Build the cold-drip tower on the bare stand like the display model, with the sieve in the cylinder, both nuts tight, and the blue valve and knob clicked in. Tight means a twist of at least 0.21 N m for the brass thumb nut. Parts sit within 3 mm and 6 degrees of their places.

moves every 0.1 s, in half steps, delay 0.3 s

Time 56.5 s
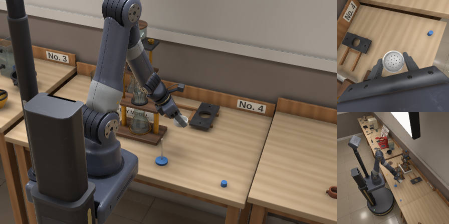C533 R525740608556581517531499405057e472615568

R392450546500458500500
R389454557500456503500
R399466567500458503500
R414482575499464501500
R441496572500474500500
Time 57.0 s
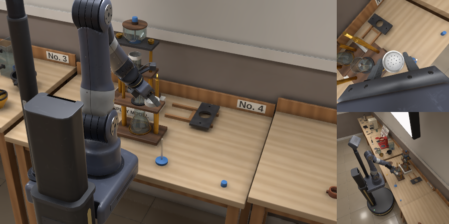C533 R496724617548581535560499420057e456611545

R474506557501486501500
R497510538
R505506520
R504502507
hold
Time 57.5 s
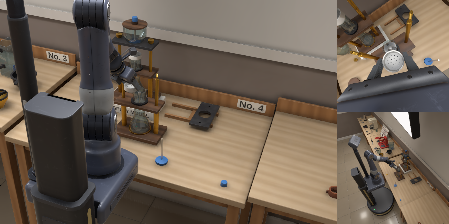C533 R477720634536581546580499440057e456611549

hold
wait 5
R511500512
R522502526
R533510538
R535518541
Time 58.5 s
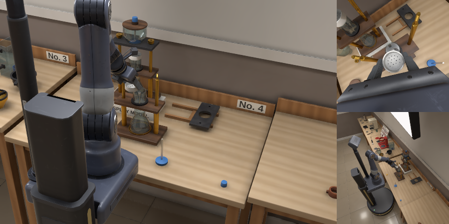C533 R478721637535581546580499440057e456611552

R525526526
R511530512
R501522501
R501512499
R500504497
